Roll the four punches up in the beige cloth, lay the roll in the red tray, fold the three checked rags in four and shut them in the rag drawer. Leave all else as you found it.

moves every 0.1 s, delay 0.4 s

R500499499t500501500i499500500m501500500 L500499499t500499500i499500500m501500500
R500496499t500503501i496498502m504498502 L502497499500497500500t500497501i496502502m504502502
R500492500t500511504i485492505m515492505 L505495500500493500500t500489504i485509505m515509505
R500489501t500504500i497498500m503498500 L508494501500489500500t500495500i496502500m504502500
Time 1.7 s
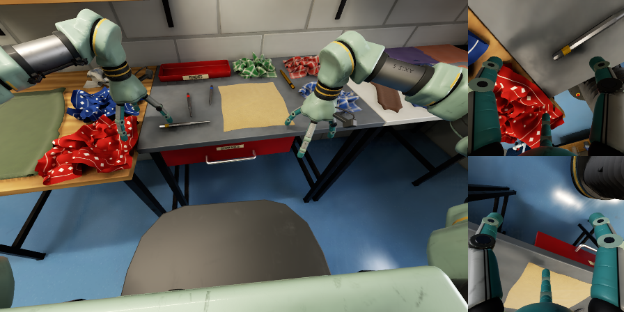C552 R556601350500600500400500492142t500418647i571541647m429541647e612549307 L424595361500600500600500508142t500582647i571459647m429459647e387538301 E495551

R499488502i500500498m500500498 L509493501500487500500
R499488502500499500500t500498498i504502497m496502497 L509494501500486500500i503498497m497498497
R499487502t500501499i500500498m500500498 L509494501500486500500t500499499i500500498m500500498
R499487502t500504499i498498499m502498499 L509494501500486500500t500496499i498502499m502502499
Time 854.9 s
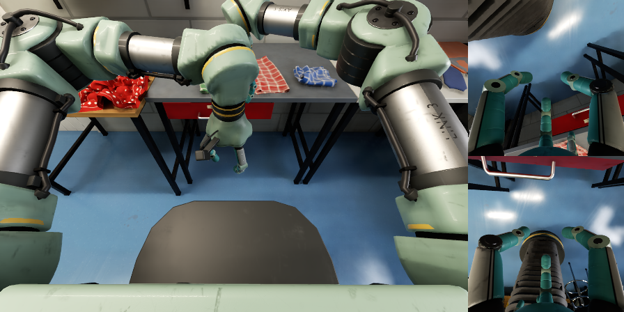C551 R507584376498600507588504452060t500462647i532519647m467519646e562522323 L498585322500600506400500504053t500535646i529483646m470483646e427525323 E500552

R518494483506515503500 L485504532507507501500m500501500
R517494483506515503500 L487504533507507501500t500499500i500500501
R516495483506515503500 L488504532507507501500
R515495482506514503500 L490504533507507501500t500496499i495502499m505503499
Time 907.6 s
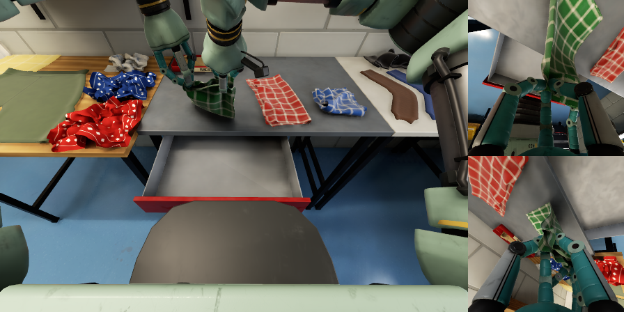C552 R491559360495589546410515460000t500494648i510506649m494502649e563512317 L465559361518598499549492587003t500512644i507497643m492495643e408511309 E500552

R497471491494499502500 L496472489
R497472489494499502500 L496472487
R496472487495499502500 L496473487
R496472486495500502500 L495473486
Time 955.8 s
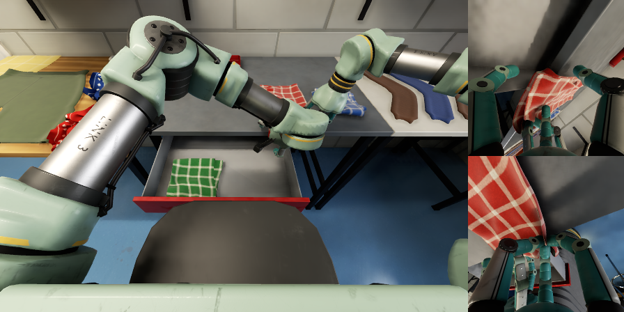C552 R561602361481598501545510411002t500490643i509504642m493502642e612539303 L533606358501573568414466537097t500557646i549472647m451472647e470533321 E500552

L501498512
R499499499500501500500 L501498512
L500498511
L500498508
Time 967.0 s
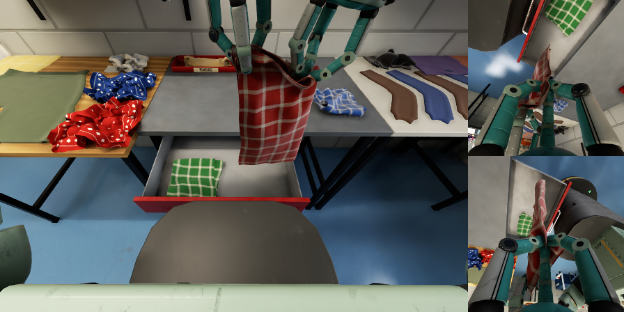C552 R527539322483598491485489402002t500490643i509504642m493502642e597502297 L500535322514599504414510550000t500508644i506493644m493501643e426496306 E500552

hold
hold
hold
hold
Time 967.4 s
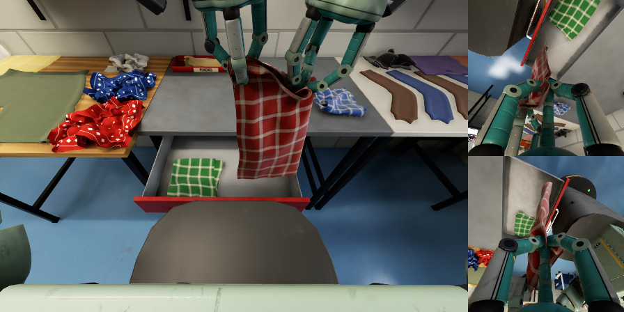C552 R527540320483598491485488402002t500490643i509504642m493502642e598503297 L500536320514599503414511550000t500508644i506493644m493501643e425497306 E500552

hold
hold
hold
hold
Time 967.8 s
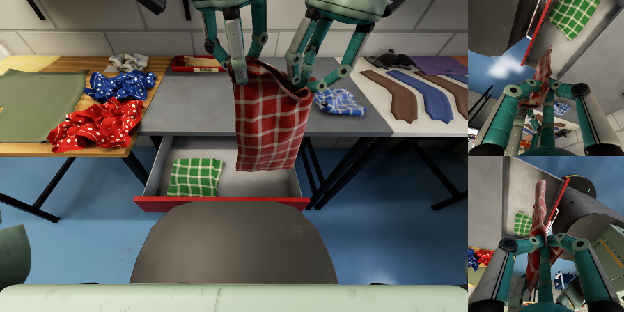C552 R527540320483598491485488402002t500490643i509504642m493502642e598503298 L500536320514599503414511550000t500508644i506493644m493501643e425497306 E500552

hold
hold
hold
R499504497 L499503497
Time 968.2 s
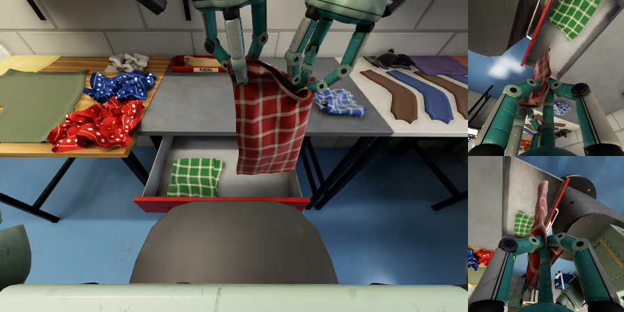C552 R527540320483598491485488402002t500490643i509504642m493502642e598503298 L500536320514599503414511550000t500508644i506493644m493501643e425497306 E500552

R499509496 L499506495
R499513495 L499510495
R499514495501500500500 L499511495
R498515496 L499511496
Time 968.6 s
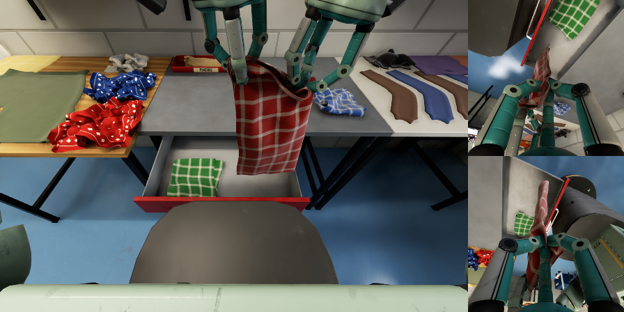C552 R526541320483598491485488402002t500490643i509504642m493502642e598503298 L500536320514599503414511550000t500508644i506493644m493501643e425497306 E500552

R498515497 L499511496499500500500
R499515497 L499512497
R499515498 L499512498
R499515498 L499513498
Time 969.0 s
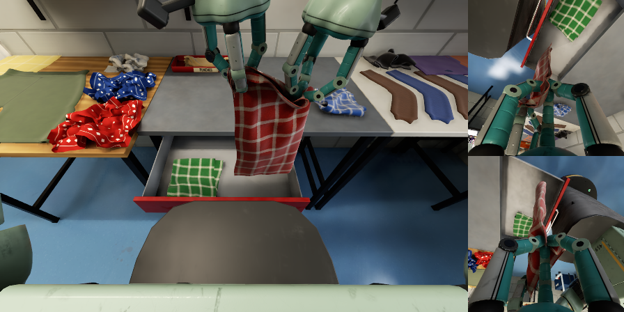C552 R526545319483598492485489402002t500490643i509504642m493502642e599505299 L500540319514599503414511550000t500508644i506493644m493501643e424499308 E500552

R499514499501501500500 L499513499
R499515499 L499514499
R499515500 L499514500
R499515501500500500500 L499514501
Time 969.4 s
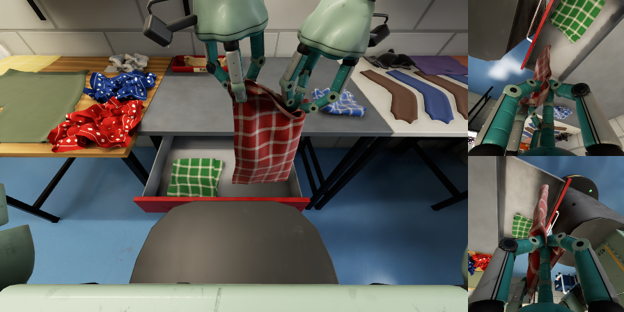C552 R526551318483598492485489402002t500490643i509504642m493502642e600508300 L500544319514599502414511550000t500508644i506493644m493501643e423502309 E500552

R500515502 L499515502
R500514503 L499514503
R500514504 L499514504
R499512505 L499513505
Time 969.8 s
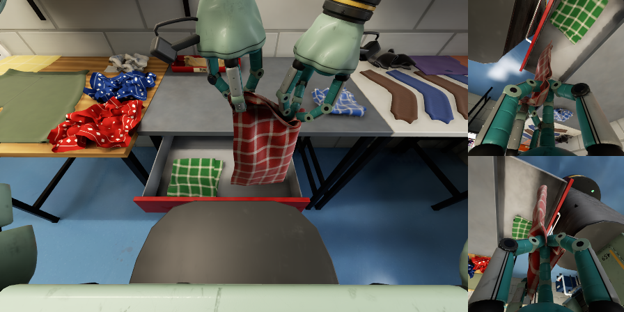C552 R526556319483598492484490402002t500490643i509504642m493502642e601511301 L499549319514599502414511550000t500508644i506493644m493501643e423505311 E500552

R499512507 L499512507
R499511509 L499511509
R500510510 L500510510
R500510511 L500510511
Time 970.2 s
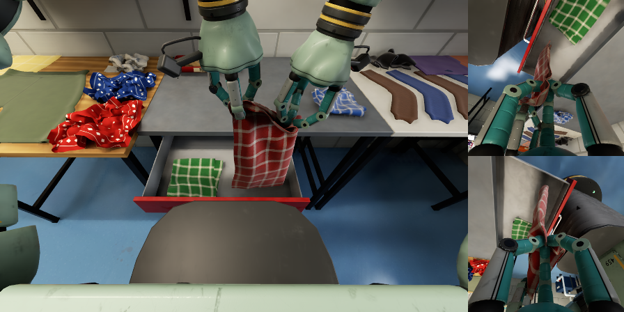C552 R526561320483598492484489402002t500490643i509504642m493502642e602514302 L499554320514599502414511550000t500508644i506493644m493501643e422508313 E500552

R500510512 L500509511
R499510512 L499510512
R499510512 L499509512
R499510511 L499510512
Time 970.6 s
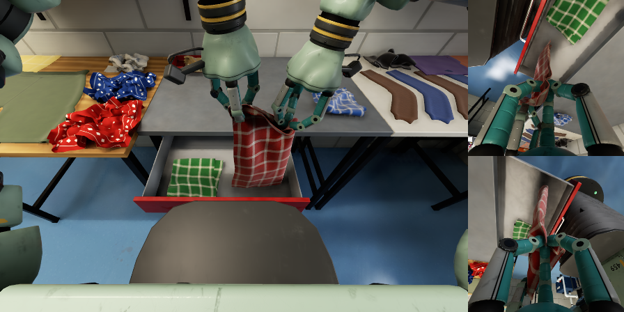C552 R526565324483598492484489402002t500490643i509504642m493502642e601516304 L499558324514599502414511550000t500508644i506493644m493501643e422510314 E500552

R500510511 L499510511501500500500
R500510511 L500510510
R500510510501500500500 L500510510
R500510510 L500510510
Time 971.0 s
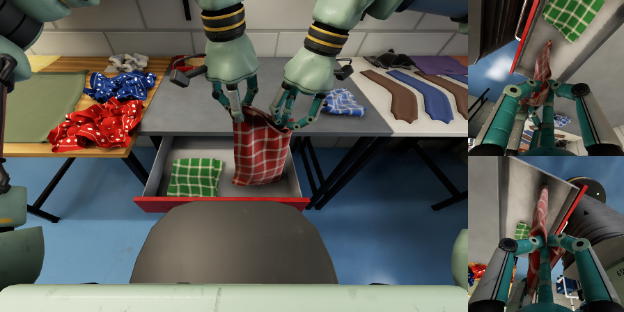C552 R526569328483598492484489402002t500490643i509504642m493502642e600518306 L499562328514599502414511550000t500508644i506493644m493501643e422513315 E500552

R499510510 L499510511
R499510510501501500500i474486479 L499510510
R499510510502501500500 L499510510
R500510510 L499511510
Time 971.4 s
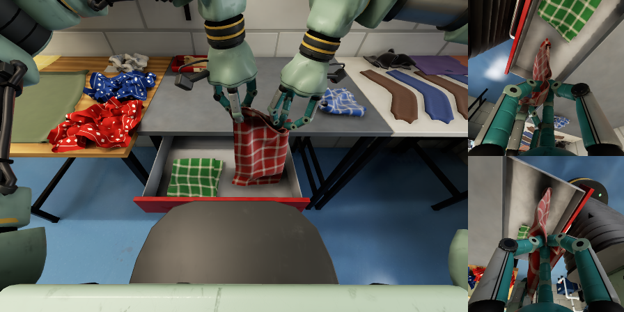C552 R526572332483598493484490402002t500490643i509504642m493502642e600521307 L500566332514599502414511550000t500508644i506493644m493501643e423515317 E500552

R500511510502500500500 L499510510
R500511510502500500500 L499510510
R499511510 L499510510
R499510510502500500500 L500511510
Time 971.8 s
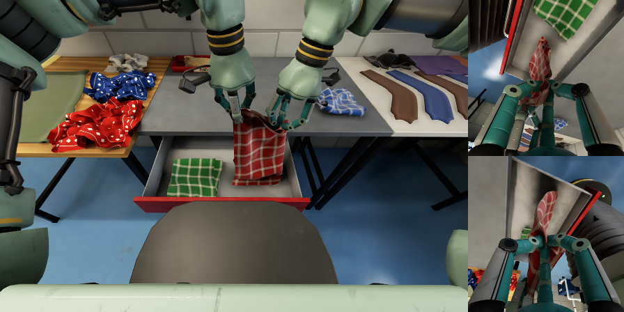C552 R526576335482598494484491402002t500490643i509504642m493502642e599523308 L499569335514599502414511550000t500508644i506493644m493501643e423517318 E500552

R499510510502500500500 L500511511
R500510510503501499500 L500510511
R500510510 L499510510
R500510510502501500500 L499510510
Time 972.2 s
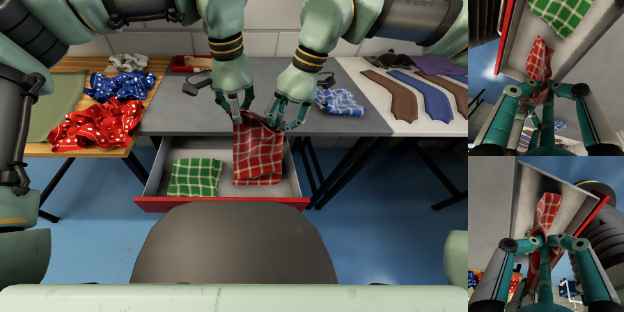C552 R526580339482598496484493402002t500490643i509504642m493502642e599525309 L499573339514599502414511550000t500508644i506493644m493501643e424520319 E500552

R499510511502500500500 L499510510
R499510510502500500500 L500510510
R500510510502500500500 L500510510
R500510510503501500500 L500510510
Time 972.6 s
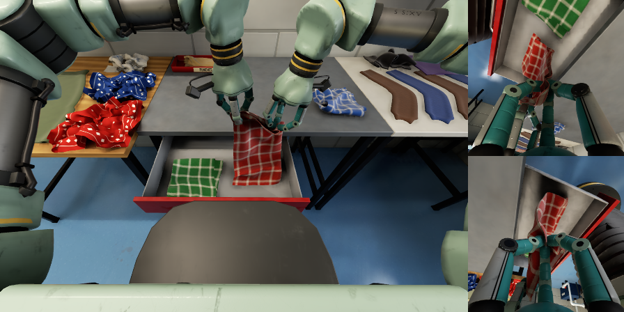C552 R526584343483599498483495402002t500490643i509504642m493502642e598527311 L499577343514599502414511550000t500508644i506493644m493501643e424522320 E500552

R500510510 L499510510
R500510510502501500500 L499510511
R499510510502500500500 L499510511501499500500
R499510511503500500500 L499510511
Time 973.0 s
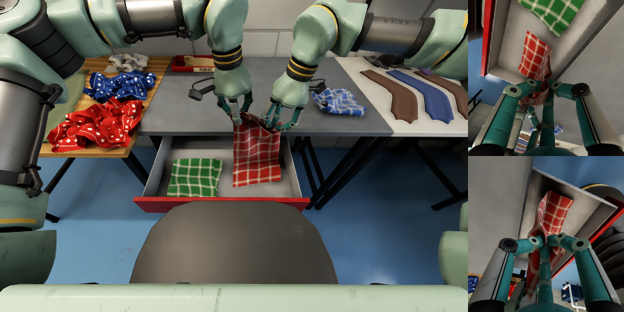C552 R526587346483598500483497402002t500490643i509504642m493502642e598529312 L499581347514599502414511550000t500508644i506493644m493501643e425525321 E500552

R499510511 L499510510502500500500
R500510510502501500500 L499510510502500500500
R500510510502501500500 L500510510502500500500
R500510510503501500500 L500509510502499500500
